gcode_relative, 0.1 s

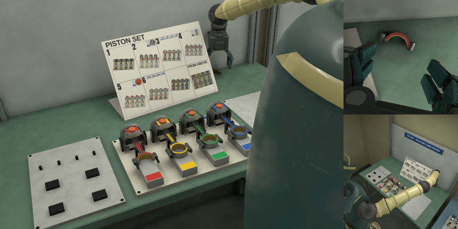R 964 -531 47, 5 -3 -100, -52 -85 0, 91. Base. Camera -108 410 675, 72 -46 -52, -56 -82 -5

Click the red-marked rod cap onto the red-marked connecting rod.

G91 G1 X4.9 Y2.0 Z-6.1 A0.1 B-0.1 C0.0 S90.6
